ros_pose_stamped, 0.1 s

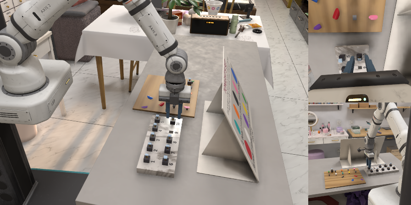R 615 -9 62, 1 0 -100, 100 -4 1, 31. Base. Camera 606 -848 699, -6 82 -57, 100 9 1
pose: {position: {x: 0.6147, y: -0.0091, z: 0.0622}, orientation: {x: 0.720, y: 0.694, z: 0.003, w: 0.002}}
gripper: {position: 0.0310}
base: {forward: 0.0000, left: 0.0000, turn_left: 0.000}

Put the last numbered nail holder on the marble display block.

pose: {position: {x: 0.6213, y: 0.0112, z: 0.0820}, orientation: {x: 0.603, y: 0.798, z: -0.001, w: 0.001}}
base: {forward: -0.0001, left: 0.0000, turn_left: 0.000}
